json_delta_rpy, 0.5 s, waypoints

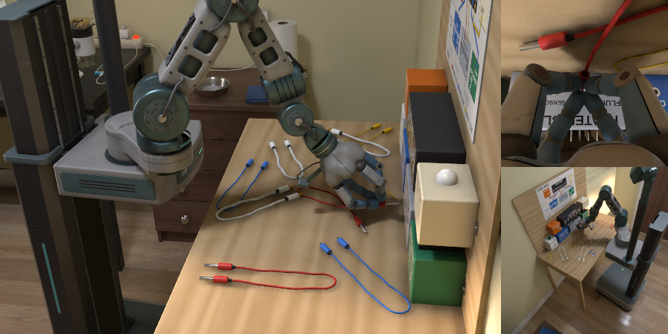R 611 11 833, 67 11 -73, 40 78 49, 7, tips 0 -17 154, 13 0 154, 0 9 151, -10 0 152. Base. Camera 676 -1212 1551, -24 85 -47, 97 25 -5

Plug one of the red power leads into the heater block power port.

{"arm": {"position": {"x": 8.6, "y": 3.5, "z": 0.1}, "rotation": {"roll": -0.4, "pitch": 8.9, "yaw": 3.7}, "grip": 0.00, "thumb": {"thumb_x": 0.0, "thumb_y": 10.0, "thumb_z": -6.0}, "index": {"index_x": -15.1, "index_y": 0.0, "index_z": -10.0}, "middle": {"middle_x": 0.0, "middle_y": -11.0, "middle_z": -7.0}, "ring": {"ring_x": 11.0, "ring_y": 0.0, "ring_z": -7.0}}, "base": {"forward": 0.2, "left": 0.0, "turn_left": 0.0}}
